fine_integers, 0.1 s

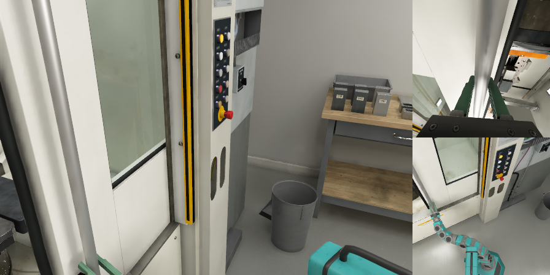R 311 674 992, 73 57 37, -62 79 0, 29. Camera -373 619 1629, 85 -34 -41, -37 -93 0
31094,67357,99159,-3979,11421,5829,2921

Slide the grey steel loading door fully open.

31676,66632,99157,-3968,11426,5814,0
